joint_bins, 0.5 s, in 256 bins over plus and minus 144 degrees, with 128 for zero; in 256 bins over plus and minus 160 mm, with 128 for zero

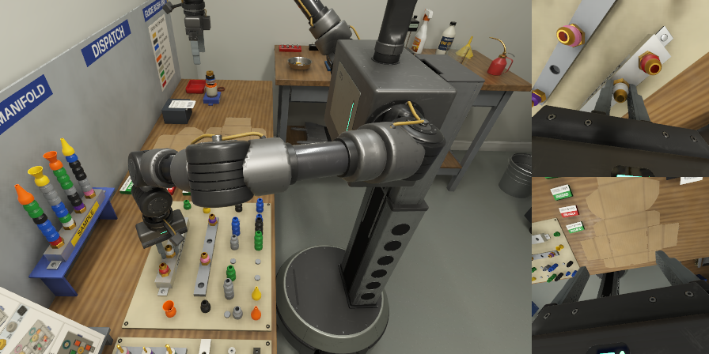R joints 141 20 -136 81 -78 50 136, 556 -288 395, 0 0 -100, 0 -100 0, 110. L joints 98 21 -124 76 -62 15 84, 609 245 46, 0 0 -100, 89 46 0, 24. Torso joints 755. Base. Camera 379 735 726, -4 -76 -65, -100 4 2

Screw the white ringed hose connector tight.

128 128 128 128 128 128 128 255 128 128 127 128 129 128 71 36 130 128 128 128
